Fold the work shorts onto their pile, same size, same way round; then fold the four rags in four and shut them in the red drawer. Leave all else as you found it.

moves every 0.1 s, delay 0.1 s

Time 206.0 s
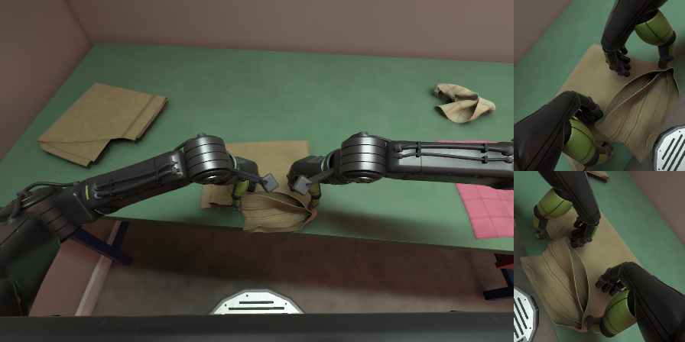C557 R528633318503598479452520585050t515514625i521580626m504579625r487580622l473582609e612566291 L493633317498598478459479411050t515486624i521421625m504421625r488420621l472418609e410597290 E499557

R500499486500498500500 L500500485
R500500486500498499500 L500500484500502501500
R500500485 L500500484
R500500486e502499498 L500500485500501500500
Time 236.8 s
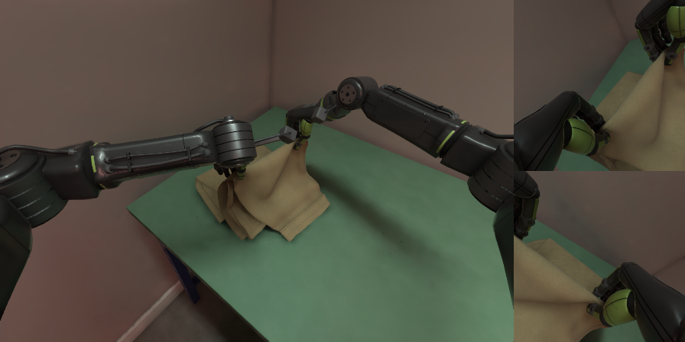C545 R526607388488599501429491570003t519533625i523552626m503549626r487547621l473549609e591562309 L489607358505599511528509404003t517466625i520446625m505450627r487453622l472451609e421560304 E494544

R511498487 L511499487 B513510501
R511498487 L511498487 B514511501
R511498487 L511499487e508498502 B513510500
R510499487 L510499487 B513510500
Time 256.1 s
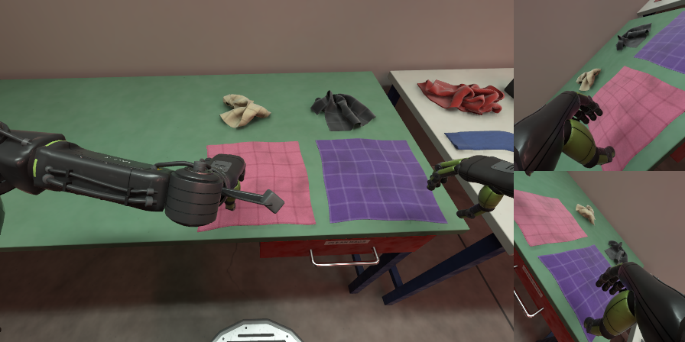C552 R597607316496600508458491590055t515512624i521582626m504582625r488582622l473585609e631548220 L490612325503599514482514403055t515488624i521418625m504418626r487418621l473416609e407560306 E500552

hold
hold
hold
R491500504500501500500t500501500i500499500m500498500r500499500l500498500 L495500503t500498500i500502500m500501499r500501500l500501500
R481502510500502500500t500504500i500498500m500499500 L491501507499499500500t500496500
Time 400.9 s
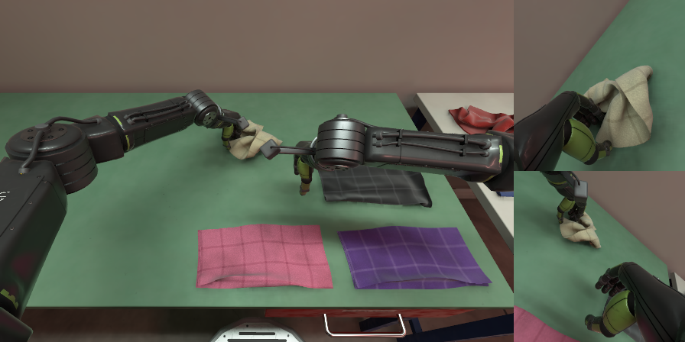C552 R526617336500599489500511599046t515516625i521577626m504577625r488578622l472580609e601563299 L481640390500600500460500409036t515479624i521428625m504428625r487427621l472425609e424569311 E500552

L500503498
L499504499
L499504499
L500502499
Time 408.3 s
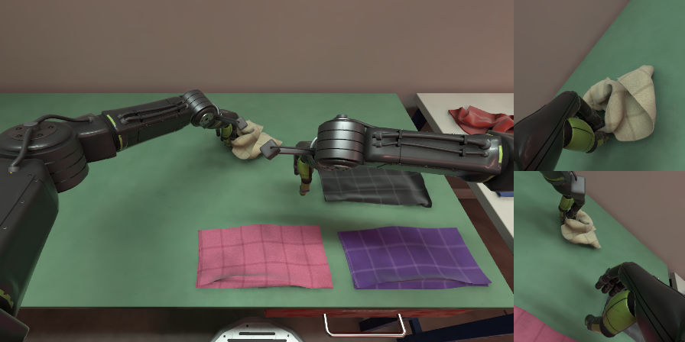C552 R526618336500599489500511599046t515516625i521577626m504577625r488578622l472580609e601563299 L479635388500600500461500408000t515464625i521451625m504451626r487453622l473451610e418565310 E500552

L489469488501494497500
L487471486500493496500
L485472485500493496500
L483474483500493497500e475486488
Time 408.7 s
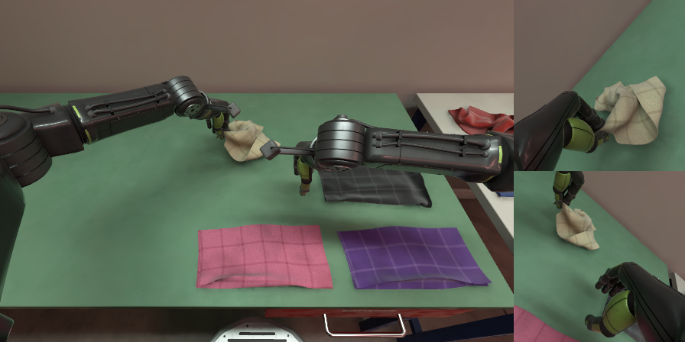C552 R526618336500599489500511599046t515516625i521577626m504577625r488578622l472580609e601563299 L475624383504600502469503405000t515464625i521451625m504451626r487453622l473451610e410561307 E500552

L483475482501494497500e478486489
L486480484501495497500
L489486488500496498500
L494493493
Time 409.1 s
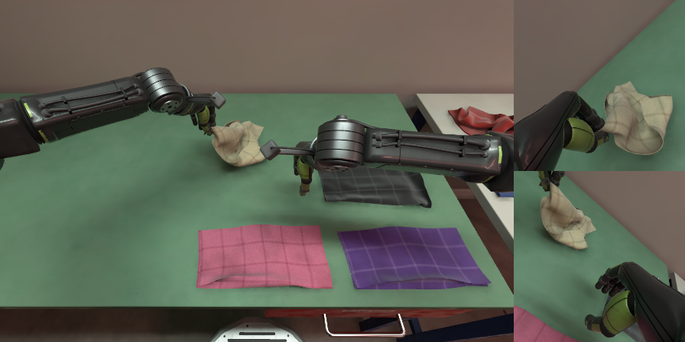C552 R526618336500599489500511599046t515516625i521577626m504577625r488578622l472580609e601563299 L468614376509600504479506402000t514464625i521451625m504451626r487453622l473451610e399556301 E500552

hold
L501499499
hold
hold
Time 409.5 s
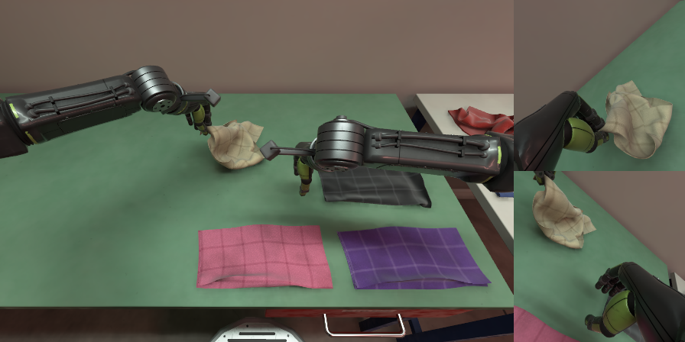C552 R526618336500599489500511599046t515516625i521577626m504577625r488578622l472580609e601563299 L467613375509600503480505402000t514464625i521451625m504451626r487453622l473451610e398556300 E500552

hold
hold
L501499499
hold
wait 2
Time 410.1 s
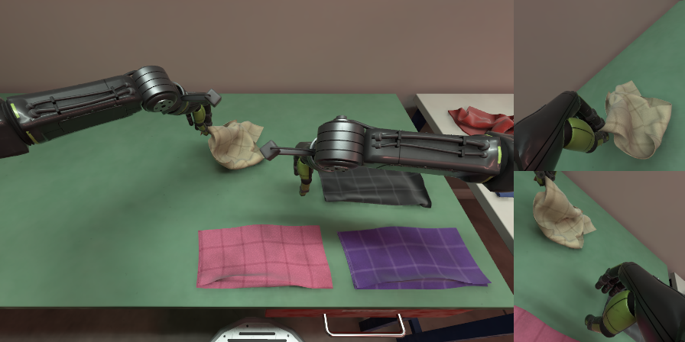C552 R526618336500599489500511599046t515516625i521577626m504577625r488578622l472580609e601563299 L467613375509600503480505402000t514464625i521451625m504451626r487453622l473451610e398556300 E500552

L501490498502499498500
L501479496503498496500
L501468493505498494500
L502462492506498493500
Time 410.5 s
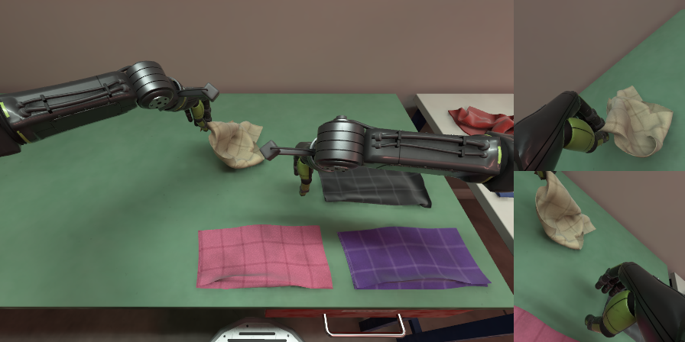C552 R526618336500599489500511599046t515516625i521577626m504577625r488578622l472580609e601563299 L467605374515599508482511402000t514464625i521451625m504451626r487453622l473451610e395554298 E500552

L503459491506497493500
L503458491506497492500e489489492
L502459491507497492500e489488490
L503459490507497492500
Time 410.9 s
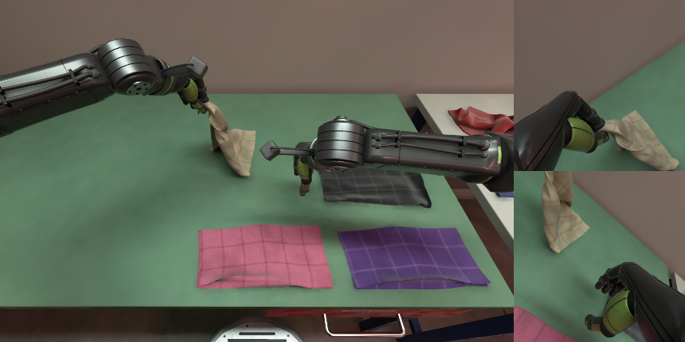C552 R526618336500599489500511599046t515516625i521577626m504577625r488578622l472580609e601563299 L469587371525595519489522403000t514464625i521451625m504451626r487453622l473451610e390549294 E500552

L503459489506498493500
L503458489506498494500
L503460489506498494500
L503460489506499494500
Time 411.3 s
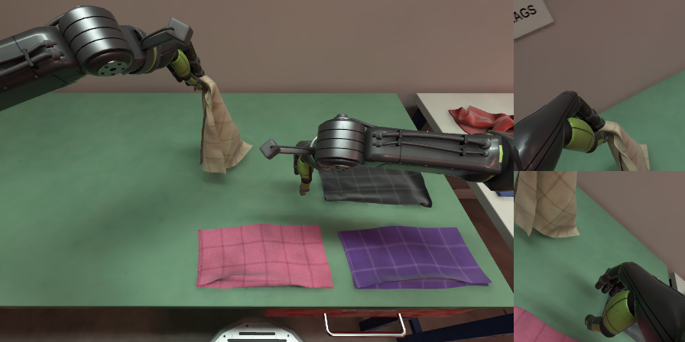C552 R526617336500599489500511599046t515516625i521577626m504577625r488578622l472580609e602563299 L470571368533591527494531405000t514464625i521451625m504451626r487453622l473451610e388546292 E500552

L502459488507499494500e495488493
L503460488507499494500
L503468490505499495500
L502477493503499496500
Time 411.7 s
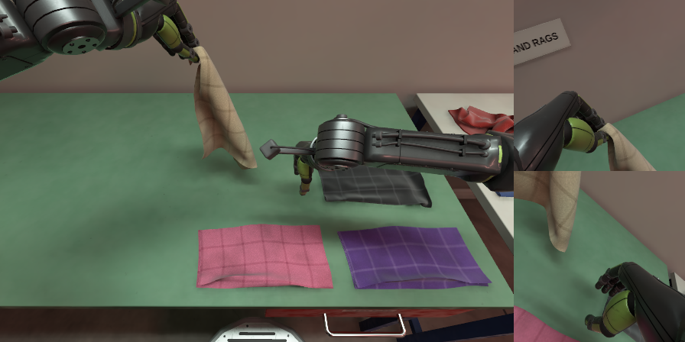C552 R526617336500599489500511599046t515516625i521577626m504577625r488578622l472580609e602563299 L471554364540584536499540408000t514464625i521450625m504451626r487453622l473451610e386542289 E500552

L501488496
L501496498501500499500
hold
hold
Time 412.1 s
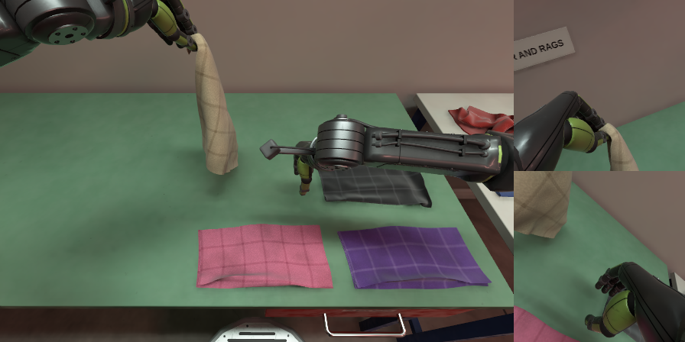C552 R526618336500599489500511599046t515516625i521577626m504577625r488578622l472580609e601563299 L472550363542582539501542409000t514464625i521450625m504451626r487453622l473451610e385541288 E500552

hold
hold
hold
hold
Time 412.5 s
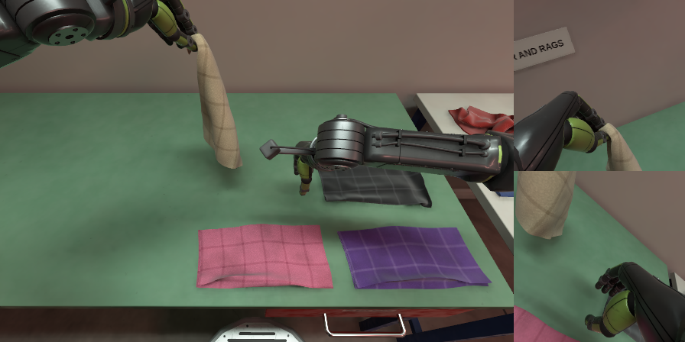C552 R526617336500599489500511599046t515516625i521577626m504577625r488578622l472580609e601563299 L472550363542582539501542409000t514464625i521450625m504451626r487453622l473451610e385541288 E500552

hold
hold
hold
hold
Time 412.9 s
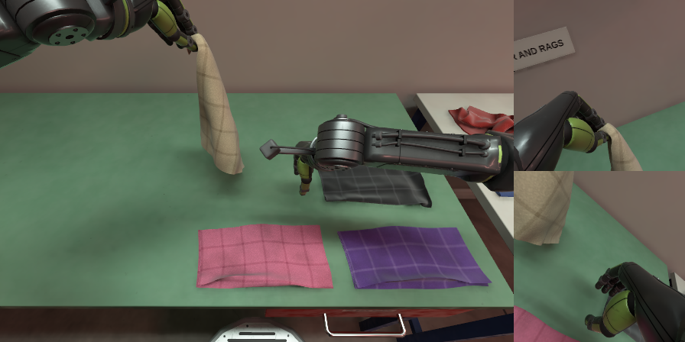C552 R526617336500599489500511599046t515516625i521577626m504577625r488578622l472580609e601563299 L472550363542582539501542409000t514464625i521450625m504451626r487453622l473451610e385541288 E500552

hold
hold
hold
hold
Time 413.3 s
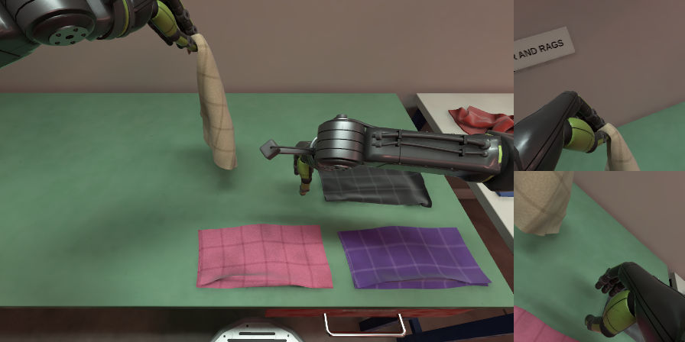C552 R526617336500599489500511599046t515516625i521577626m504577625r488578622l472580609e601563299 L472550363542582539501542409000t514464625i521450625m504451626r487453622l473451610e385541288 E500552

hold
hold
hold
hold
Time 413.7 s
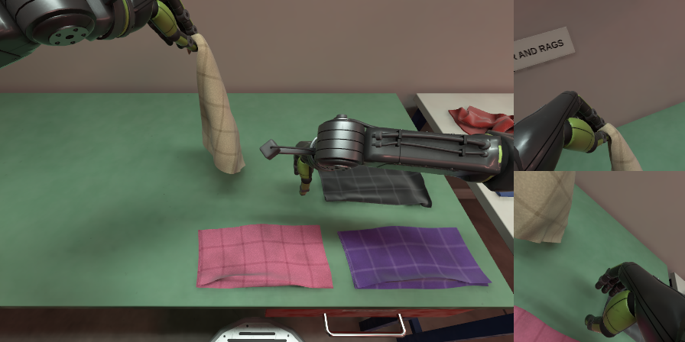C552 R526617336500599489500511599046t515516625i521577626m504577625r488578622l472580609e601563299 L472550363542582539501542409000t514464625i521450625m504451626r487453622l473451610e385541288 E500552

hold
hold
hold
hold
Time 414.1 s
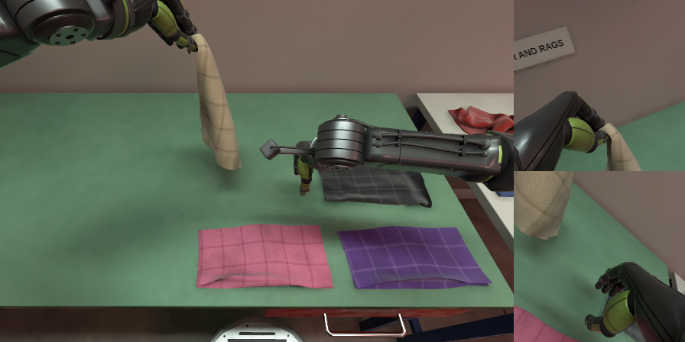C552 R526617336500599489500511599046t515516625i521577626m504577625r488578622l472580609e601563299 L472550363542582539501542409000t514464625i521450625m504451626r487453622l473451610e385541288 E500552

hold
hold
hold
hold
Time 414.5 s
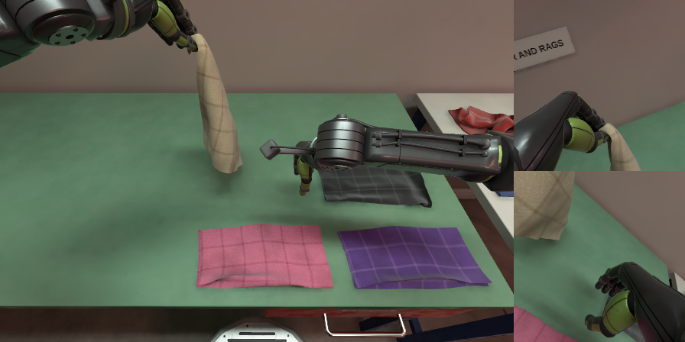C552 R526617336500599489500511599046t515516625i521577626m504577625r488578622l472580609e601563299 L472550363542582539501542409000t514464625i521450625m504451626r487453622l473451610e385541288 E500552

hold
hold
hold
hold
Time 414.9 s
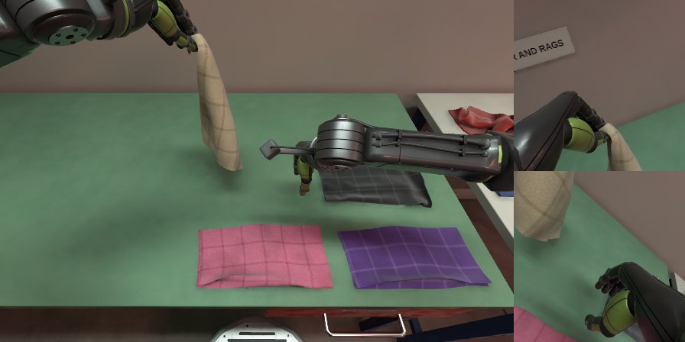C552 R526617336500599489500511599046t515516625i521577626m504577625r488578622l472580609e601563299 L472550363542582539501542409000t514464625i521450625m504451626r487453622l473451610e385541288 E500552

hold
hold
hold
hold
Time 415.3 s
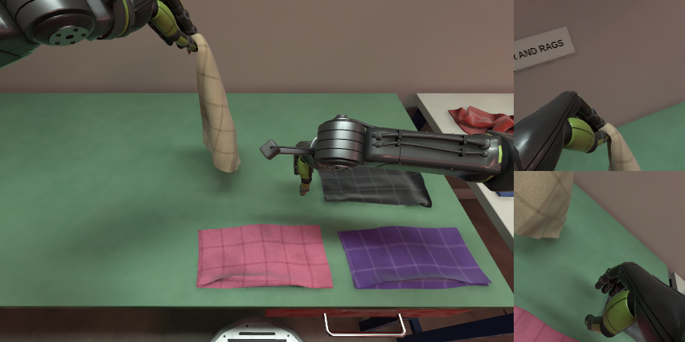C552 R526617336500599489500511599046t515516625i521577626m504577625r488578622l472580609e601563299 L472550363542582539501542409000t514464625i521450625m504451626r487453622l473451610e385541288 E500552

hold
hold
hold
hold
